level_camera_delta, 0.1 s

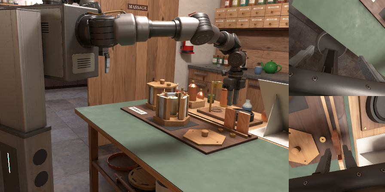R 431 299 1191, 0 100 0, 84 0 54, 30. L -232 176 1302, 0 100 0, 85 0 -52, 110. Base. Camera 1252, 1 23 97, 100 -3 0

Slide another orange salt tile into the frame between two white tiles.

R499527500500499500500 L500500500 B500500500
